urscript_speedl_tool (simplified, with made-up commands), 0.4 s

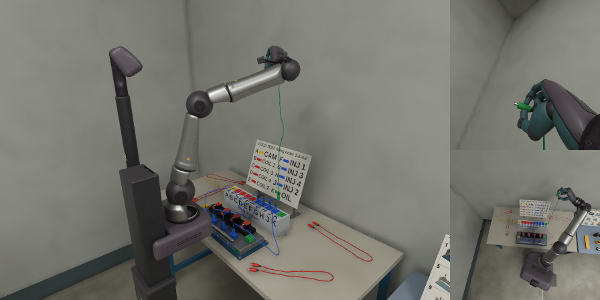R 179 38 1278, -29 39 88, 18 -88 45, 2, tips 18 34 106, 19 57 107, 7 45 63, -10 43 56, -22 42 51. Base. Camera 903, -1 32 95, 100 4 0

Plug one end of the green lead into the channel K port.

speedl(in_tool([-0.002, -0.001, -0.004, 0.00, 0.00, 0.00]), a=5)
rq_move(255)
set_thumb([0.000, 0.000, 0.000])
set_index([0.000, 0.000, 0.000])
set_middle([0.000, 0.000, 0.000])
set_ring([0.000, 0.000, 0.000])
set_little([0.000, 0.000, 0.000])
set_base([0.018, -0.221, 0.000])
